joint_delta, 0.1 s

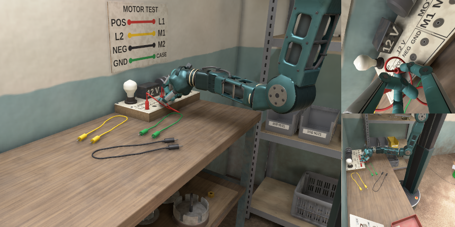R joints 43 1 90 -93 23 -86, 511 -281 60, 73 -26 -64, -60 22 -77, 21, tips 0 29 105, 12 7 150, -11 7 149. Torso joints 736. Base. Camera 206 673 359, 26 -90 -34, -96 -28 1

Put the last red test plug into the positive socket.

R497504474533497461485t500500502i482489488m518489488 B500500500
